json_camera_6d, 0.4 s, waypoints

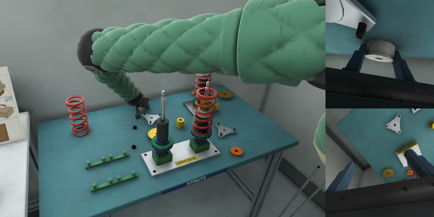R 400 -210 984, -2 83 55, -100 2 -6, 106. L -110 -15 1329, 13 21 97, -98 -12 16, 53. Camera 744, 2 -83 -55
{"right": {"position": [0.400, -0.210, 0.984], "rotation": [0.059, 0.554, -0.831, -0.998, 0.020, -0.058], "gripper": 0.106}, "left": {"position": [-0.110, -0.015, 1.329], "rotation": [-0.153, 0.970, -0.190, -0.979, -0.123, 0.163], "gripper": 0.053}}

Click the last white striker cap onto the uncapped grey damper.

{"right": {"position": [0.400, -0.210, 0.985], "rotation": [0.060, 0.549, -0.834, -0.998, 0.021, -0.058], "gripper": 0.106}, "left": {"position": [-0.110, -0.033, 1.311], "rotation": [-0.158, 0.969, -0.188, -0.978, -0.128, 0.166], "gripper": 0.043}}
